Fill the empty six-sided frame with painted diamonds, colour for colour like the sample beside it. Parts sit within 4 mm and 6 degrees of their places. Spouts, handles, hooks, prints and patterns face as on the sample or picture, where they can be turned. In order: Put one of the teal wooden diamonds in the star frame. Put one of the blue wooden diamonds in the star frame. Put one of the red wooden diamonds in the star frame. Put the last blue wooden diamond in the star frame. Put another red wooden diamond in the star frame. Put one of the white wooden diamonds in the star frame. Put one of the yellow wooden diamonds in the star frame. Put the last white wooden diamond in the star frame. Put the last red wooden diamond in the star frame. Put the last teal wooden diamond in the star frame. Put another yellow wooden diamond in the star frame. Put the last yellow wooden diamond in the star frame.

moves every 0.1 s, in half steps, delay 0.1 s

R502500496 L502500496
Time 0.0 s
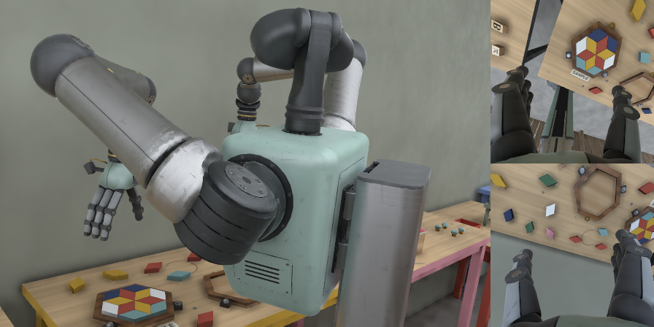C512 R507577610500600499459499409126t500425645i523574647m500574647r477574647e569489567 L438594511500600501542500591126t500576645i523426647m500426647r477426647e433507437

R502494496 L502496496
R500480496e494480499 L500482496e504480502
R500466496e494464501 L500466496e502464502
R502460496e494456501 L500460496e502458504
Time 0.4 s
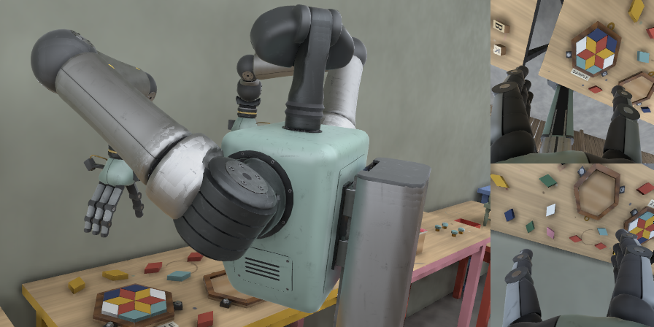C512 R507572610500600499459499409126t500425645i523574647m500574647r477574647e569485567 L438589511500600500542500591126t500576645i523426647m500426647r477426647e433503437

R502466496e494460503 L502466496e502462504
R500480496e494474503 L502482498e502476504
L502496498
hold
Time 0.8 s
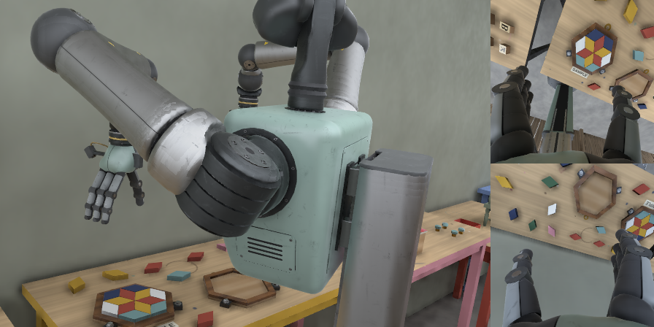C512 R507568609500600499459499409126t500425645i523574647m500574647r477574647e569480568 L439585511500600500542500591126t500576645i523426647m500426647r477426647e433498438

R502500498 L500500496
R502498496
hold
B500497496
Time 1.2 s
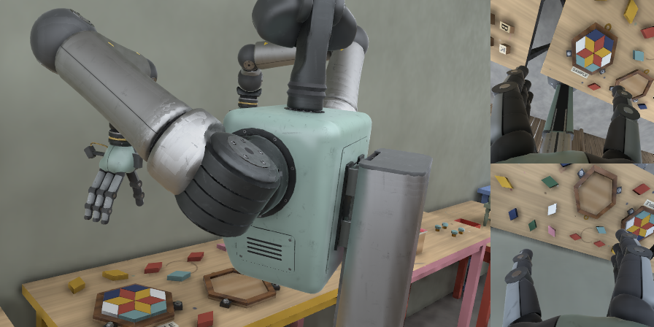C512 R507568609500600499459499409126t500425645i523574647m500574647r477574647e569480568 L438585511500600500542500591126t500576645i523426647m500426647r477426647e433498437

B499489486
B499478472
B498466458
B497458447
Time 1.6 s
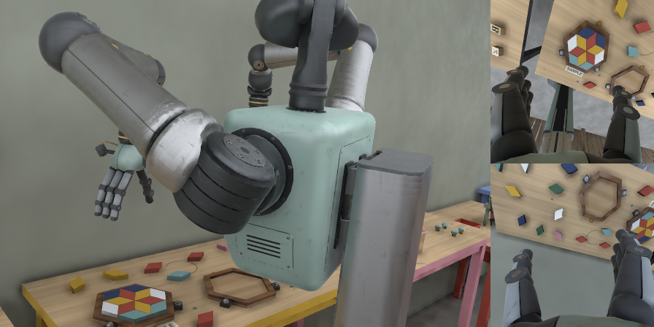C512 R523567618501600500452500413126t500425645i523574647m500574647r477574647e583480573 L447585525501600501549499587126t500576645i523426647m500426647r477426647e437498454

B495451440
B495449436
B495450436
B495453440
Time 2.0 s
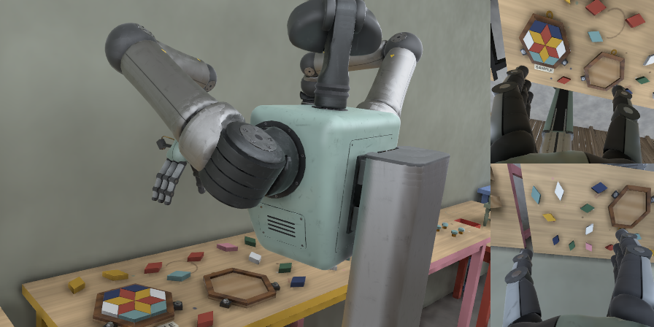C512 R570568639500600499436499423126t500425645i523574647m500574647r477574647e618480581 L478585562500600500565500576126t500576645i523426647m500426647r477426647e452498492

B496459447
B497468458
B498478471
B499489486
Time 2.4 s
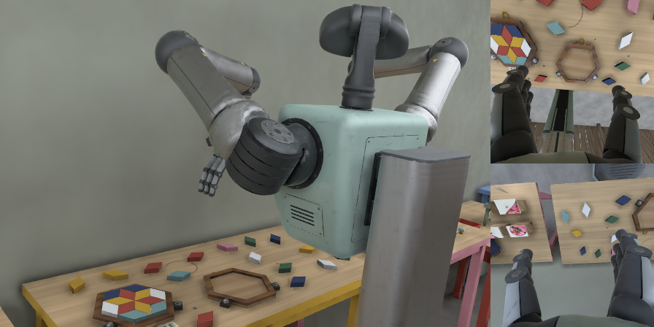C512 R603568645499600499426499432126t500425645i523574647m500574647r477574647e643480582 L502585582500600500574500567126t500576645i523426647m500426647r477426647e466498515

hold
hold
hold
hold
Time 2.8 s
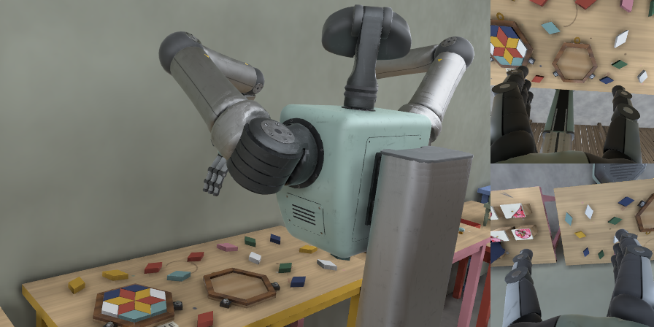C512 R603567644500600499426500433126t500425645i523574647m500574647r477574647e644480582 L500585581501600501574499567126t500576645i523426647m500426647r477426647e467498516

hold
hold
hold
hold
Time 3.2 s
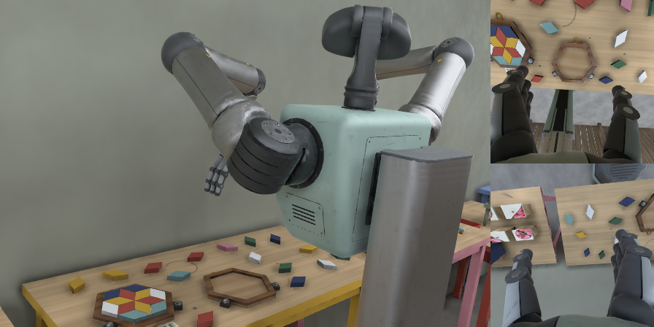C512 R605568645500600499426499433126t500425645i523574647m500574647r477574647e644480582 L502585582500600500575500567126t500576645i523426647m500426647r477426647e468498517

hold
hold
Li500497499r500497499
Li500489495r500489495
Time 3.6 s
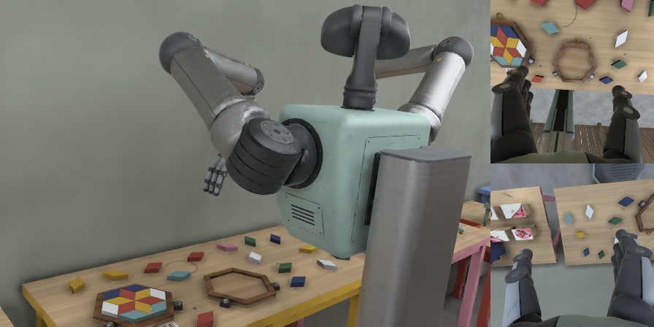C512 R604567645500600499426499433126t500425645i523574647m500574647r477574647e644480582 L501585582500600500574499567126t500576645i523425646m500426647r477425646e468498517

Li500482491r500482491
Li500481489r500481489
Li500485490r500485490
Li500489492r500489492
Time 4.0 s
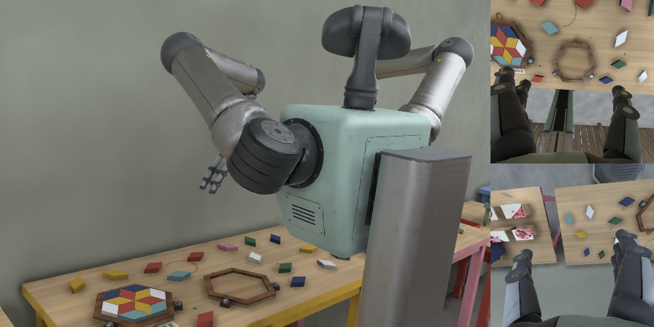C512 R604568645500600499426499433126t500425645i523574647m500574647r477574647e644480582 L502585582500600500575500567126t500576645i523406636m500426647r477406636e468498517

Li500492493r500492493
hold
hold
Ri500503499r500503499
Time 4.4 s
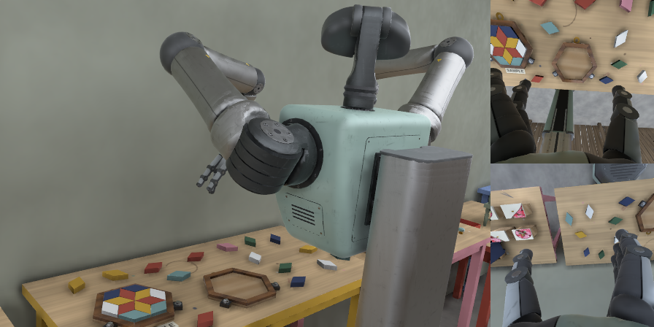C512 R604567645500600499426499433126t500425645i523574647m500574647r477574647e644480582 L502585582500600500575500567126t500576645i523398630m500426647r477398630e468498517

Ri500512495r500512495
Ri500518491r500518491
Ri500518490r500518490
Ri500518487r500518487
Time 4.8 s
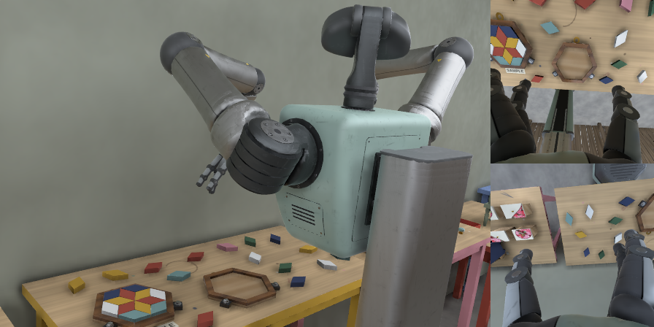C512 R604567645500600499426499433126t500425645i523590639m500574647r477590639e644480582 L502585582500600500575500567126t500576645i523398629m500426647r477398629e468498517

Ri500513490r500513490
hold
Ri500504496r500504496
Rt500501500 Lt500499500m500501500
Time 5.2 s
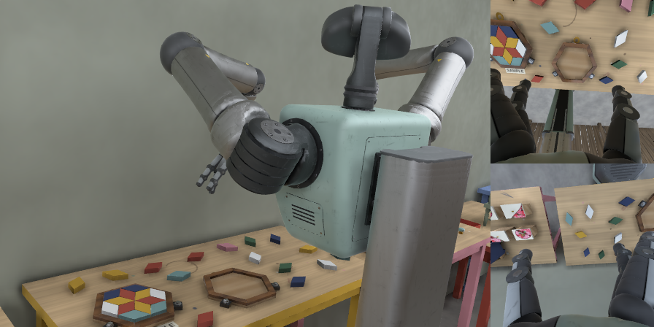C512 R604568645500600499426499433126t500424645i523601631m500574647r477601631e644480582 L502585582500600500575500567126t500576645i523398629m500426647r477398629e468498517

Rt500504500m500496500 L487502490t500496500m500504500e499492494
Rt500507500m500493500 L468502480t500493500m500508500e492478479
Rt500510500m500490500 L441500467500492500500t500490500m500510500e482466460
Rt500511500m500490500 L421500455500484500500t500489500m500510500e468472448
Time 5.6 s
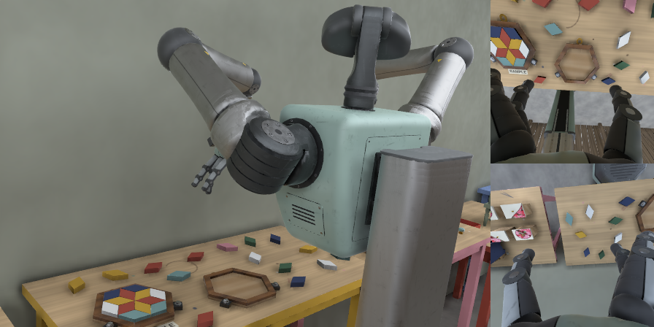C512 R604568645500600499426499433118t500431645i523598633m500566647r477598633e644480582 L495585579500600500573500568117t500569645i523398629m500434647r477398629e465494512

Rt500509500m500489500 L409500449500478500500t500491500m500510500e454488444
Rt500508500m500489500 L405500449500472500500t500492500m500510500
Rt500506499m500489499 L405500449500468500500t500494500m500511500
Rt500506499m500489499 L407502451500466500500t500494499m500511500
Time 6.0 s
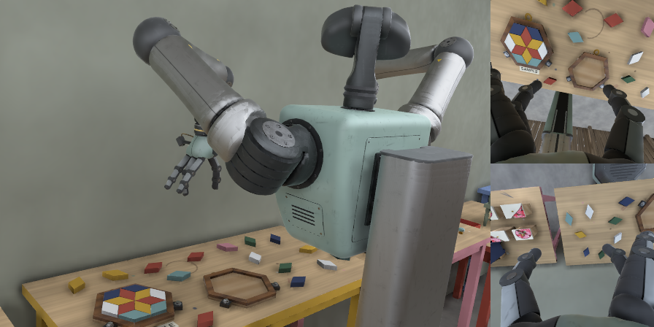C512 R604567645500600499426499433094t500441646i523598633m500553647r477598633e644480582 L474585568500600500558500582094t500559646i523398629m500446647r477398629e453493498

Rt500506500m500489500 L411502452500464502500t500494499m500511500
Rt500508500m500489500 L415502452500464502500t500493499m500511500
Rt500509500m500489500 L417500454500464500500t500492500m500511500
Rt500509500m500488500 L415500454500464500500t500491500m500512500e477504455
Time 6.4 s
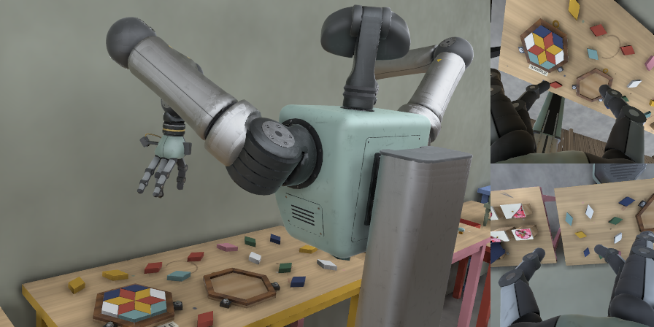C512 R604568645500600499426499433074t500449645i523598633m500540646r477598633e644480582 L455584559500600501533499594074t500552645i523398629m500459647r477398629e445496486

Rt500509499m500495500 L413502454500464500500t500491500m500505500e481502458
Rt500509500m500495500 L413502454500466500500t500491500m500505500e488494460
Rt500509500 L411502452500466502500t500491500m500503500e494490463
Rt500509500 L409500449500466502500t500491500
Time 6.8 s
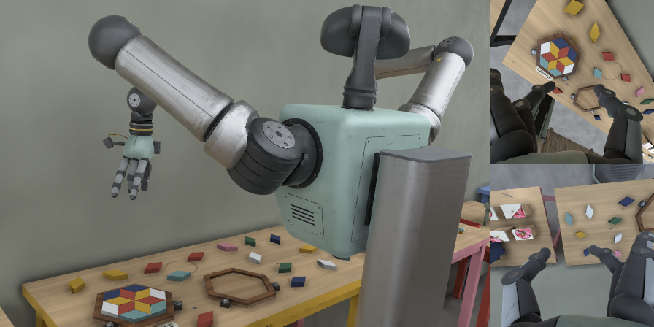C512 R604567645500600499426499433057t500458645i523598633m500533646r477598633e644480582 L435585549500600500507500600058t500542645i523398629m500467647r477398629e441495476

Rt500501500m500498500 L409500451500470500500t500499500m500503500
Rt500507499i500503497m500487498r500503497 L411502452500476500500t500493499i500502502m500514497r500502502
Rt500502500i500505496m500499500r500505496 L428504460500482502500t500498500i500499500m500501500r500499500
Rt500505500 L451502472500488502500t500495500
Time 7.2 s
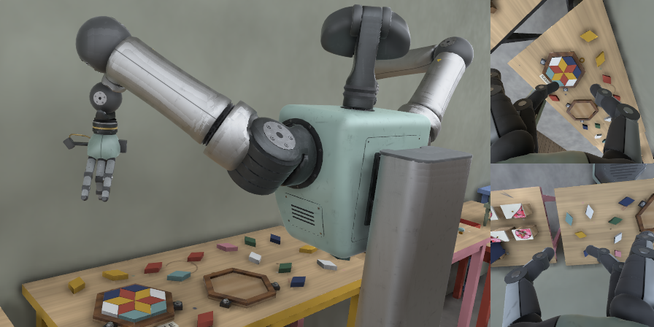C512 R604567645500600499426499433044t500464645i523598633m500526646r477598633e644480582 L417585539500600501488500599044t500536645i523398630m500475646r477398630e438498469

Ri500503498m500506501r500503498 L474500485
Ri500503497r500503497
hold
L502502498500500500500m500499500
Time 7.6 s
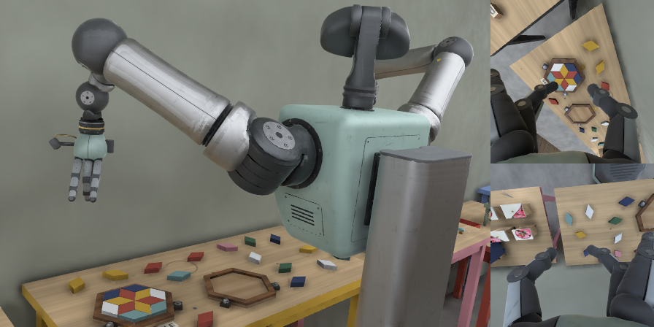C512 R604567645500600499426499433047t500466645i523602630m500531647r477602630e644480582 L413585538500600500485500599047t500534645i523397629m500469647r477397629e438498468

hold
hold
hold
R503502494 L503502494
hold
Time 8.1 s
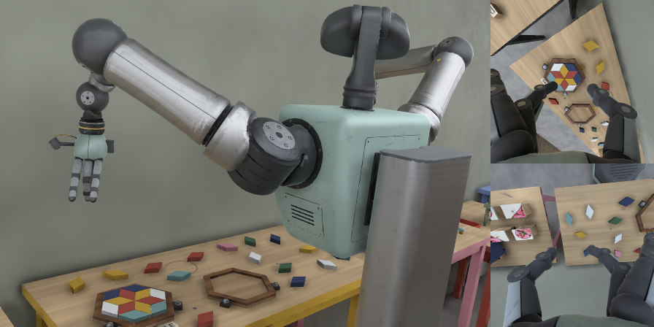C512 R604568645500600499426499433047t500467645i523603629m500531647r477603629e644480582 L413585537500600500485500599047t500534645i523397629m500469647r477397629e438498468

hold
hold
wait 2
R502500496
R506500497500502500500
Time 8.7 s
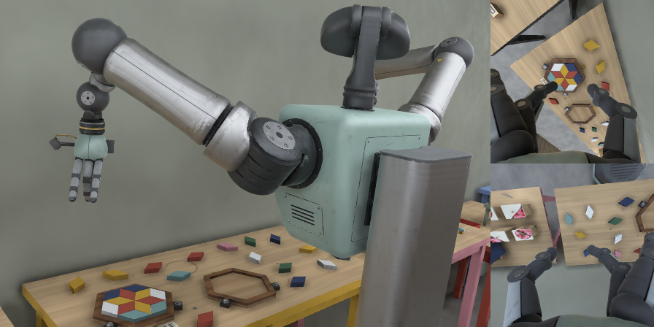C512 R604568645500600499426499433047t500467645i523603629m500531647r477603629e645480582 L413585537500600500485500599047t500534645i523397629m500469647r477397629e438498468

R514502498502504502500
R520504500502506504500
R526504501502508504500
R530506501502510504500
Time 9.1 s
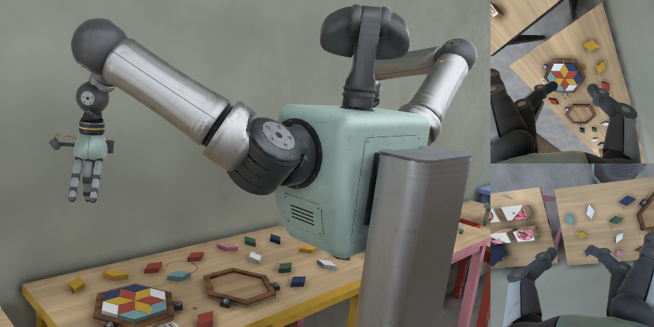C512 R607568645498600500424498436047t500467645i523603629m500531647r477603629e648482581 L413585537500600500485500599047t500534645i523397629m500469647r477397629e438498468

R534510500502512504500
R540512499502514504500
R542514499501516506500
R543520497501516506500
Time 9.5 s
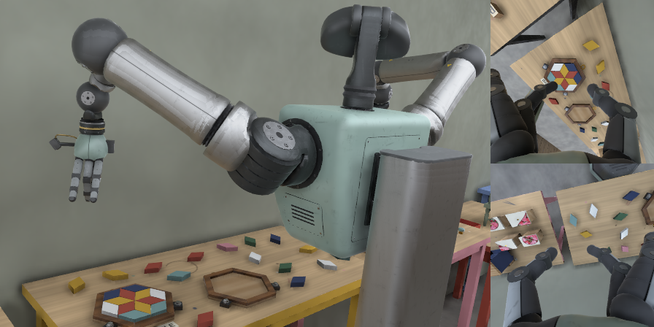C512 R615570646494600501418496443047t500467645i523603629m500531647r477603629e655486578 L413585537500600500485500599047t500534645i523397629m500469647r477397629e438498468

R545526495499516506500
R545530495499516508500
R541536493499516510500e535536490
R539542490497518510500e537544492
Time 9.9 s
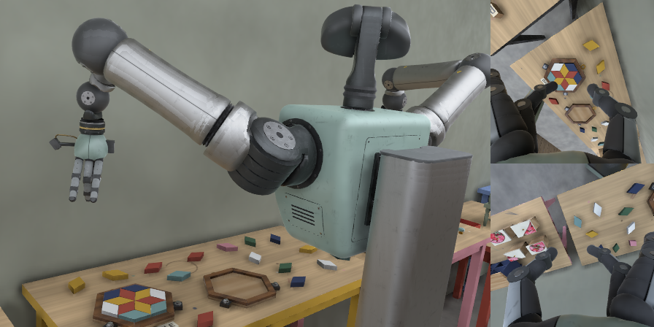C512 R625576646488599502412490454047t500467645i523603629m500531647r477603629e663493575 L413585537500600500485500599047t500534645i523397629m500469647r477397629e438498468

R536548488497516510500e535546496
R528552487495516509500e532550498
R522558486495514509500e528554501
R514562485493514509500e526556503
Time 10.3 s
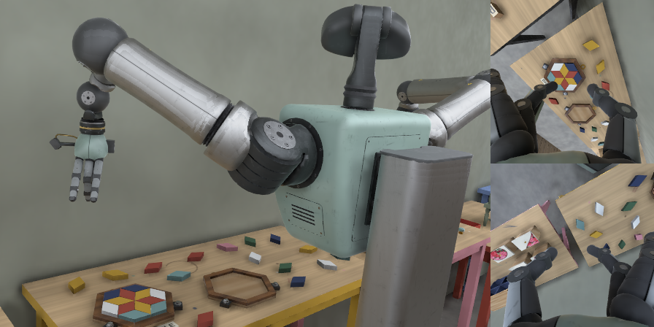C512 R631587644480598500408482466047t500467645i523603629m500531647r477603629e671504573 L414585537500600500485500599047t500534645i523397629m500469647r477397629e438498468

R504566484493512509500e521558506
R496568485493510507500e517560510
R488568484491508507500e512564516
R478566485491506507500e508560517
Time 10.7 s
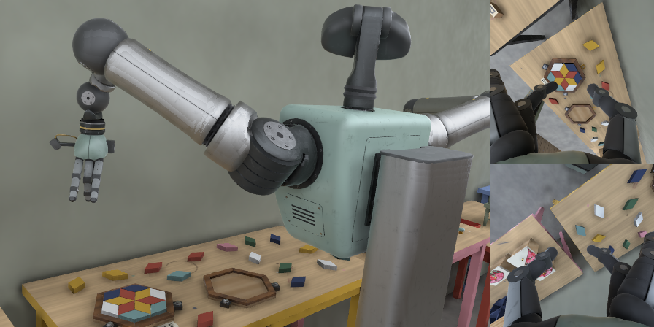C512 R632601641474596496407474475047t500467645i523603629m500531647r477603629e675518575 L413585537500600500485500599047t500534645i523397629m500469647r477397629e438498468

R471566487493502507500e502558520
R463564488493500505500e495558526
R459558489492500503500e491552529
R455552491494498503500e489548529
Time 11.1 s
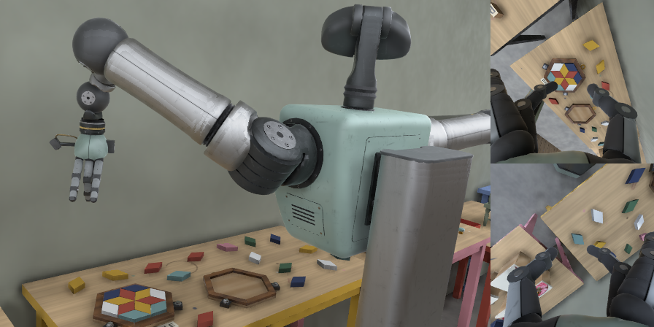C512 R625615639469595491408468479047t500467645i523603629m500531647r477603629e675530580 L413585537500600500485500599047t500534645i523397629m500469647r477397629e438498468

R452546495494496501500e484544534
R452540497496494500500e476538537
R454536497496494498500e476532537
R456528501500494496500e474522533
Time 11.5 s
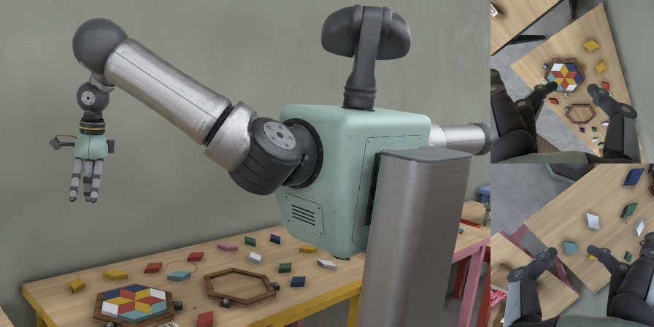C512 R614625638469594485409466477047t500467645i523603629m500531647r477603629e671538587 L413585537500600500485500599047t500534645i523397629m500469647r477397629e438498468

R459524503501492494500e470514537
R461516508501492494500e466508536
R467512508503492492500
R471508511505492491500
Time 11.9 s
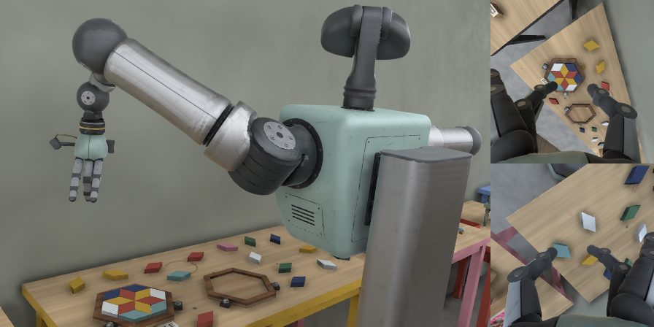C512 R606630640474595484409471472047t500467645i523603629m500531647r477603629e664540594 L413585537500600500485500599047t500534645i523397629m500469647r477397629e438498468

R476502513505494491500
R482498516505494491500e473494525
R486496518507494489500e473490523
R490492519509494489500e473480523 Le501496506
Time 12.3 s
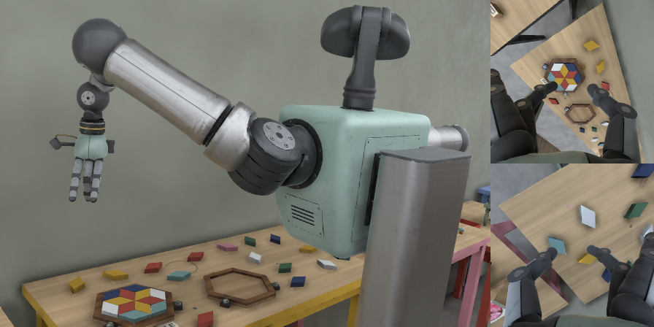C512 R601630644482597486408479466047t500467645i523603629m500531647r477603629e658539600 L413585537500600500485500599047t500534645i523397629m500469647r477397629e438498468

R494488519509496489500e476476519 Le503498506
R495484524509496489500e476472517
R501482524509496489500e474474517
R504484519507498491500e478480514
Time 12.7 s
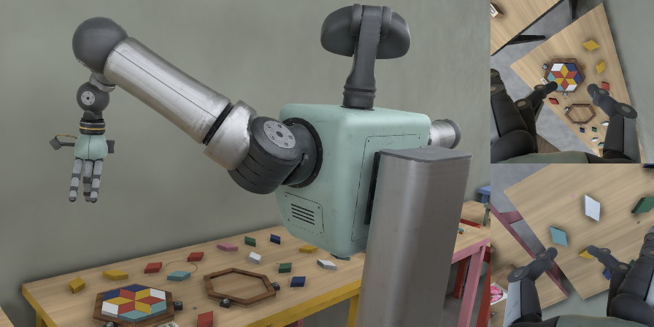C512 R600628649490599492408488462047t500467645i523603629m500531647r477603629e654535603 L413585537500600500485500599047t500534645i523397629m500469647r477397629e438498468

R504486515507500491500e483478510
R504486515507500491500
R505486513507498493500
R505488509505498494500
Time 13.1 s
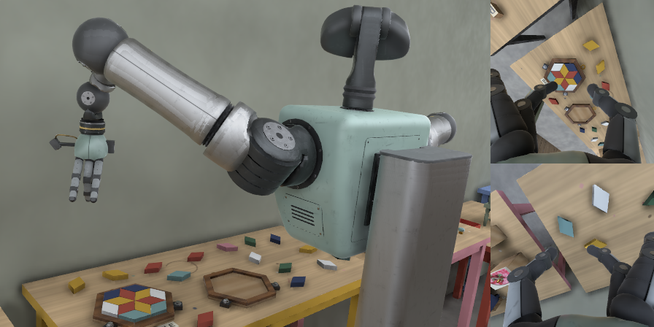C512 R601624653497600497408496461047t500467645i523603629m500531647r477603629e652532604 L413585537500600500485500599047t500534645i523397629m500469647r477397629e438498468

R503490506504500496500e487484507
R504494504
R502496502502500498500
hold
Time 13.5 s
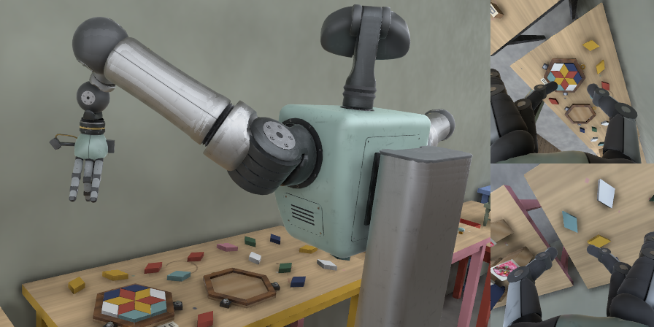C512 R602623655499600500408499461047t500467645i523603629m500531647r477603629e651530605 L413585537500600500485500599047t500534645i523397629m500469647r477397629e438498468

R500500498
hold
hold
R501516492
R501538488
